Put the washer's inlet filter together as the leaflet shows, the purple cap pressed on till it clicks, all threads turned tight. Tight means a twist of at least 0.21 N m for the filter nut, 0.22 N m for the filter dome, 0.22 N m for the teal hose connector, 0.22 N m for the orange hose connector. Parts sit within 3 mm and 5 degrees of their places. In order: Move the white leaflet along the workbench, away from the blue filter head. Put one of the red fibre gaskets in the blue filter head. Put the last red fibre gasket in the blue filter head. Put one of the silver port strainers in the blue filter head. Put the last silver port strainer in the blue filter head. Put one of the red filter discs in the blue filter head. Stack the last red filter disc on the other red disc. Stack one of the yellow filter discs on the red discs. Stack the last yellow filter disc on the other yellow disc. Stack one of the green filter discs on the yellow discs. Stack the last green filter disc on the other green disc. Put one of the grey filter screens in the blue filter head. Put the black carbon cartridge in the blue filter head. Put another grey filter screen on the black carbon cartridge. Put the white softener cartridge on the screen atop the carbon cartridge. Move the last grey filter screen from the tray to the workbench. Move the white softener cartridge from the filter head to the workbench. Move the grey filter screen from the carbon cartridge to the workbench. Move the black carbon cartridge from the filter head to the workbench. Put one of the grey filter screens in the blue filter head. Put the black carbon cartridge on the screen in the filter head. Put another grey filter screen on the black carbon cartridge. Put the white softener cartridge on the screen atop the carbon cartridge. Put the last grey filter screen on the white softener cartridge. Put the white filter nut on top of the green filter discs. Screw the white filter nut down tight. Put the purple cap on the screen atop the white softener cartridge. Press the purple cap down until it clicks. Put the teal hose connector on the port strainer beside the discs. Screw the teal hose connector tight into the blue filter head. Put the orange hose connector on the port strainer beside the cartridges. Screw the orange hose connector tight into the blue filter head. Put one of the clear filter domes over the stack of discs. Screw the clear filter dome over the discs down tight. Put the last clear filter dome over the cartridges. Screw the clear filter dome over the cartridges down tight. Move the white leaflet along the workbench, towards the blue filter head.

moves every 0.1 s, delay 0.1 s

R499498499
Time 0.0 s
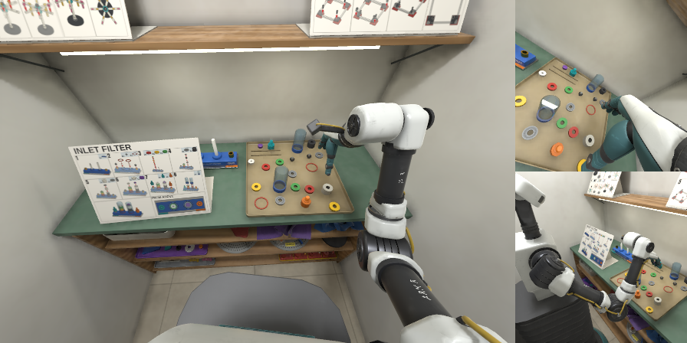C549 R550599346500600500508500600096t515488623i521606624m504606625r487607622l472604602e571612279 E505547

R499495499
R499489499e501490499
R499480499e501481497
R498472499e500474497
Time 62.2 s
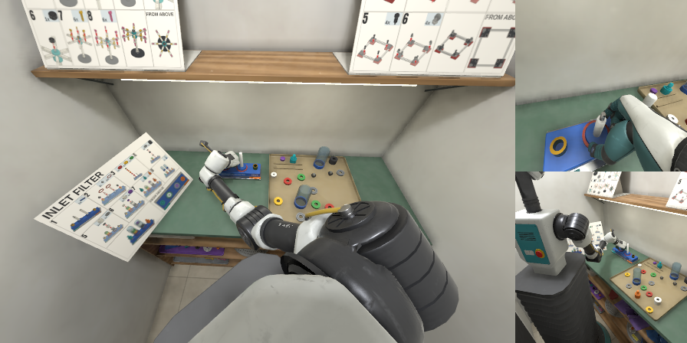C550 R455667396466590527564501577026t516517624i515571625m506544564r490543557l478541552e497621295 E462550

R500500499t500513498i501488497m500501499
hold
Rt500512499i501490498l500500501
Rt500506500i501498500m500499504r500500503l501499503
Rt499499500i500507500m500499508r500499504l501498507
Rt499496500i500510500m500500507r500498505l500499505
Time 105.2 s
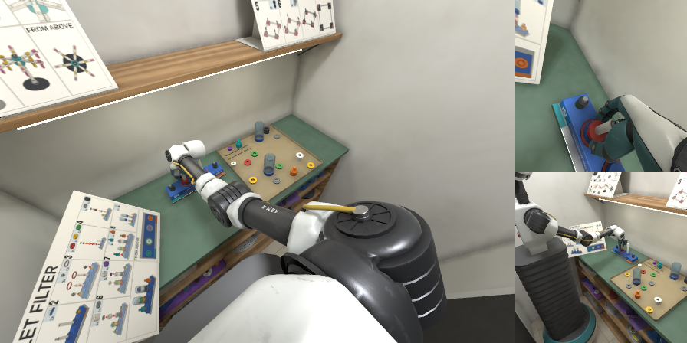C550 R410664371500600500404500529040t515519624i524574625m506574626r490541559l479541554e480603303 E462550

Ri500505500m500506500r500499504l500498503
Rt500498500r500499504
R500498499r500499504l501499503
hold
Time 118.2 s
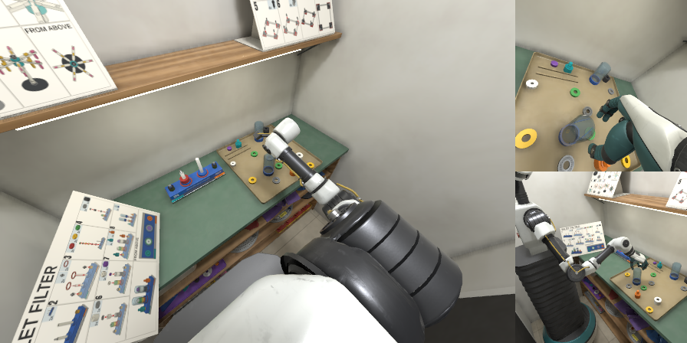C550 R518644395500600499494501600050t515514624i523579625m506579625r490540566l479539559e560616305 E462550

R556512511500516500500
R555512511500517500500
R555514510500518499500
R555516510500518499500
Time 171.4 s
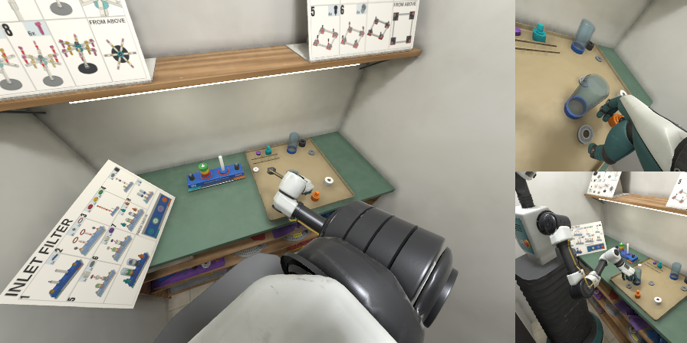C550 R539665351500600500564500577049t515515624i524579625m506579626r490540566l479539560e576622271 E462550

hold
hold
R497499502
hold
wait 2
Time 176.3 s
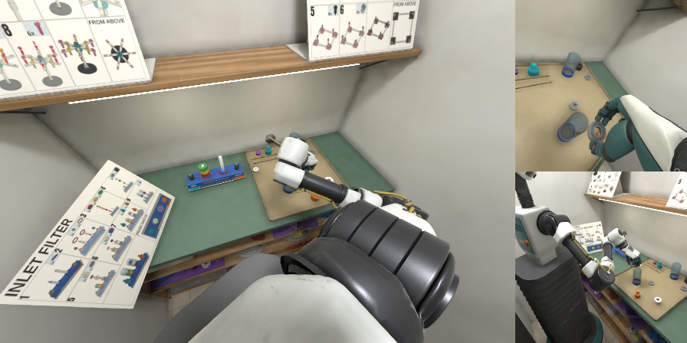C550 R536634362498600504570498572034t515520624i524569626m506569625r490541561l478540556e579610295 E462550

R478497526502504501500
R471501528501504501500
R463505529500503501500
R455509529
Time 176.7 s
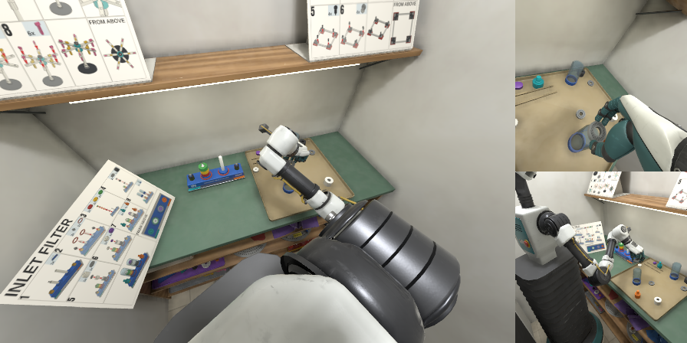C550 R529633370497600505573498568034t515520624i524569626m506569625r490541561l478540556e559622297 E462550

R449510527499499501500
R445509523499497501500
R444506520498496500500
R443504516498495500500
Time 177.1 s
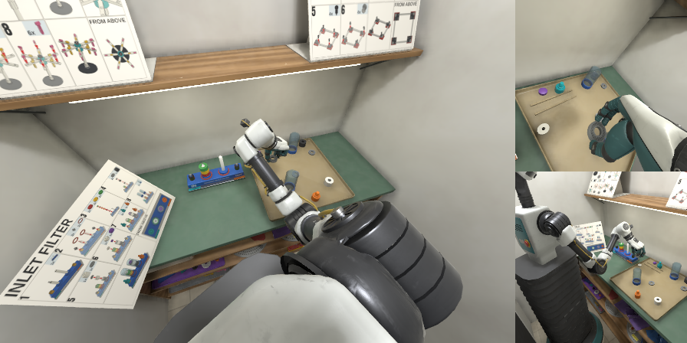C550 R508637382496600503572501569034t515520624i524569626m506569625r490541561l478540556e523625300 E462550

R442501514499494500500
R441500511499492500500
R441497509500491499500
R442495507500491499500
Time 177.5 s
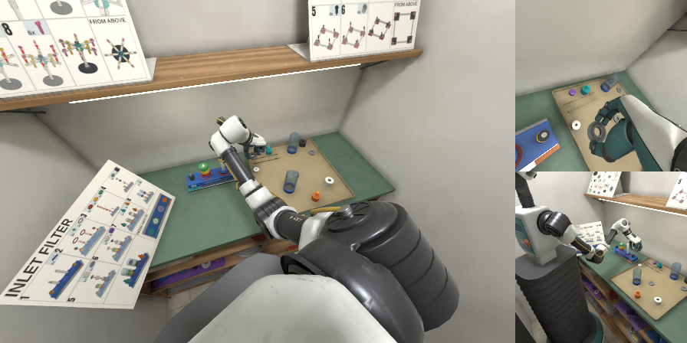C550 R488638387496600500567503574034t515520624i524569626m506569625r490541561l478540556e506621302 E462550

R442494504500491499500
R442494502500490499500
R448498500501490499500
R456502499501491499500
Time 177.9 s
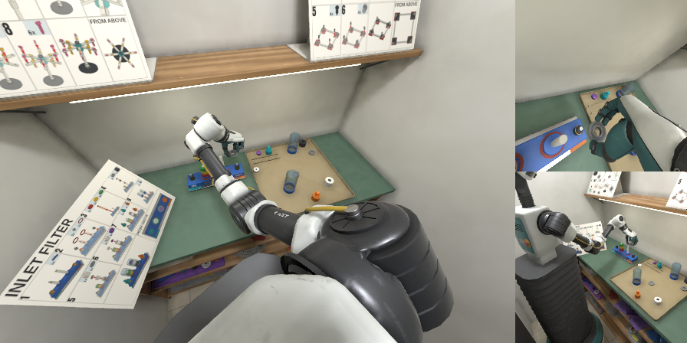C550 R465637389499600499557502582034t515520624i524569626m506569625r490541561l478540556e490612302 E462550

R472504498501494499500
R487501499
R498500499
hold
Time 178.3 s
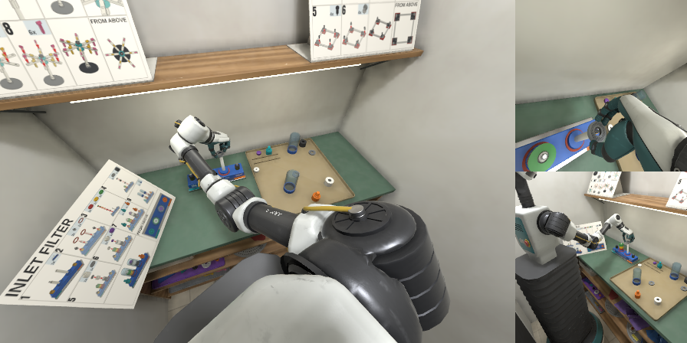C550 R453638389501600499550500587034t515520624i524569626m506569625r490541561l478540556e484608302 E462550

hold
hold
R499498498
hold
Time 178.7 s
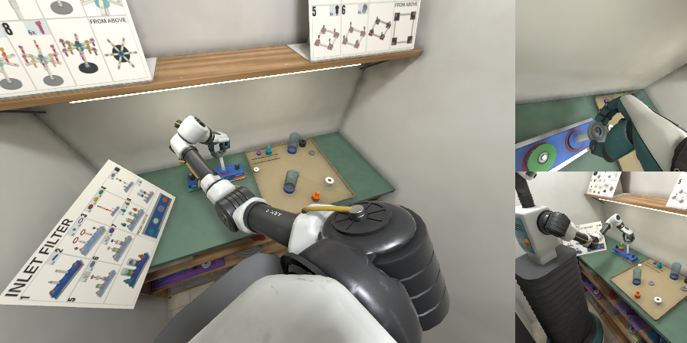C550 R453639389500600500550500587034t515520624i524569626m506569625r490541561l478540556e484608301 E462550

R500498498
R501498497
hold
hold
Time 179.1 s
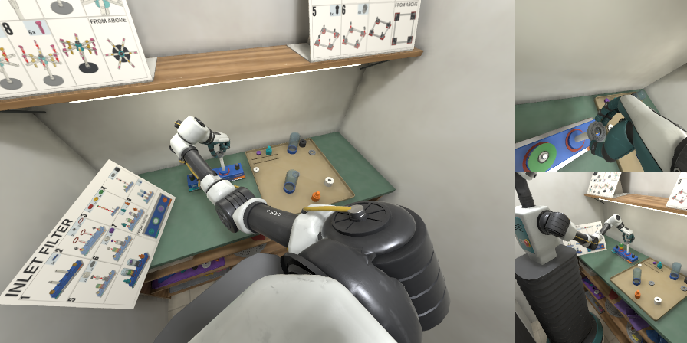C550 R453639389500600500550500587034t515520624i524569626m506569625r490541561l478540556e484608301 E462550

hold
R499500498
R499502498
R499505498
R500506498
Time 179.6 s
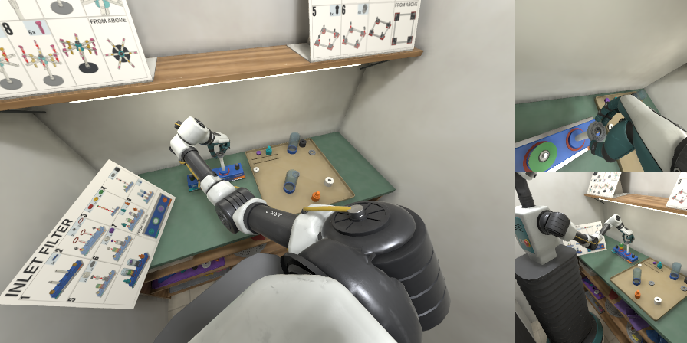C550 R453639388500600500550500587034t515520624i524569626m506569625r490541561l478540556e484608301 E462550

R500510498
R500513498
R500519499
R500526499
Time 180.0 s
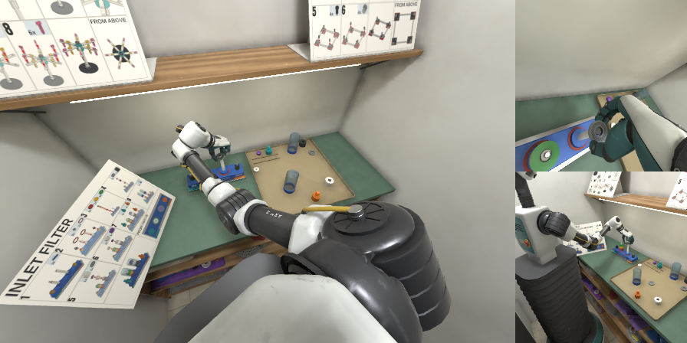C550 R453645388500600500550500587031t515522624i524568626m506567625r490541561l478540556e485609300 E462550

R500530499i499498500l500500499
R500529499t500500501i500502500m500503501r500500502l500500502
R500525498i500503500l500500502
R501519498
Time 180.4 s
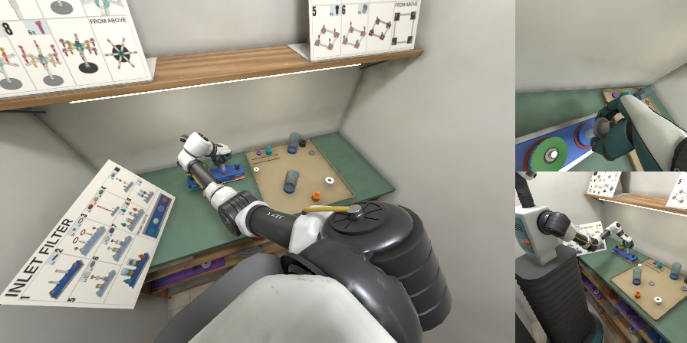C550 R453657388500600499550500587029t515524625i524568625m506568625r490541563l478540557e486611300 E462550

R500514498r500500502l500500502
R500510499
R500505499r500500502
Rl501499501
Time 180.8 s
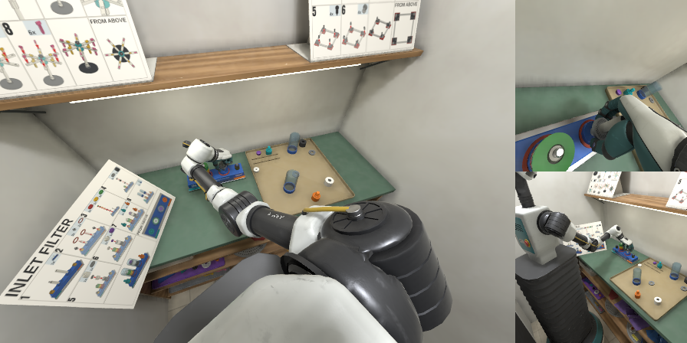C550 R453662388500600500550500587031t515524625i524570625m506569625r490541565l478540559e486611300 E462550

Rr500499501
hold
Rr500499501
R500489499
R500478499
R500469498
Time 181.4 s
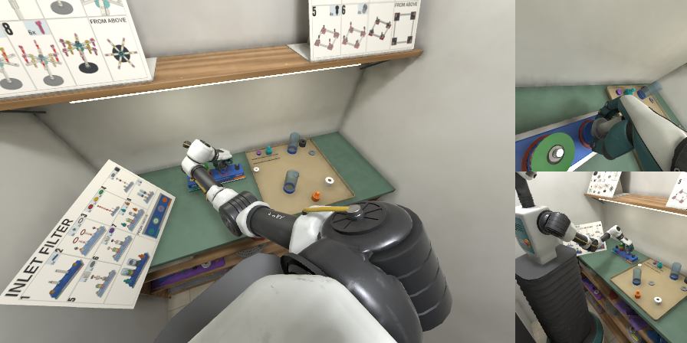C550 R453660388500600500550500587031t515524625i524570625m506569625r490540566l479539560e486611300 E462550

R500467498t500501499
R500467498
R499467499
R499469499
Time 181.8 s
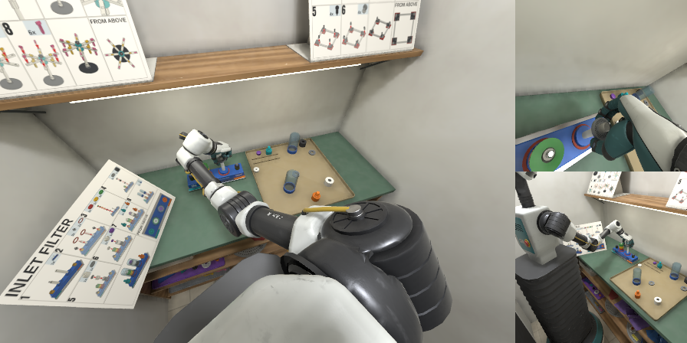C550 R453650388500600500550500587030t515524624i524570625m506569625r490540566l479539560e485610300 E462550

R500470499
R500478498
R500488498
hold
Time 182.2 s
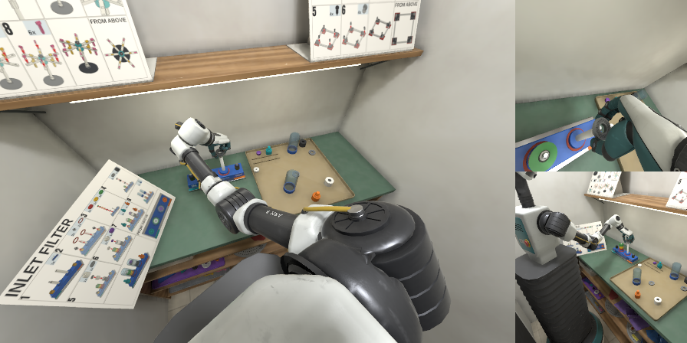C550 R453639388500600500550500587030t515524624i524570625m506569625r490540566l479539560e484608301 E462550

hold
R499498499
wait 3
R497500498
R494503497
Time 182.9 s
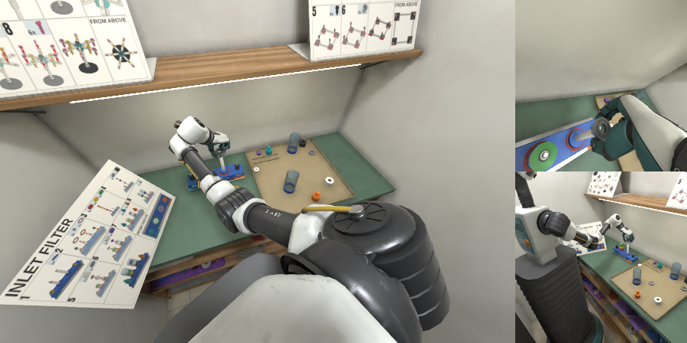C550 R453639388500600500550500587030t515524624i524570625m506569625r490540566l479539560e484608301 E462550

R494505497
R497507498
R500509499
R501514499
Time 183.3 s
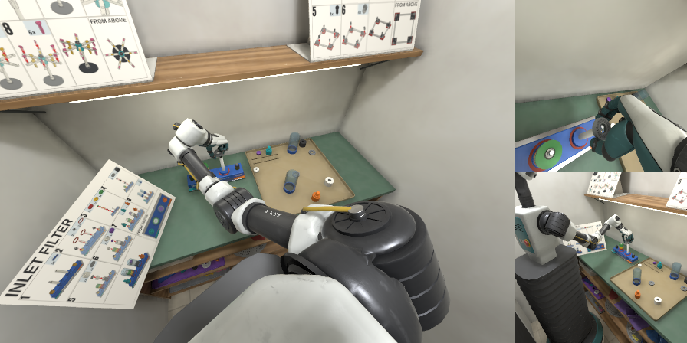C550 R451641388500600500550500587030t515524624i524570625m506569625r490540566l479539560e483608301 E462550

R500520499
R500525498
R500528498
R500528498
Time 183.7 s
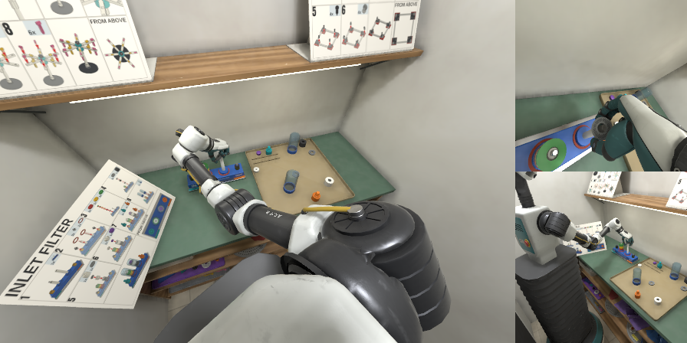C550 R451650388500600499550500587030t515524624i524570625m506569625r490540566l479539560e484609300 E462550

R500525499
R500520499
R500514499
R500510498
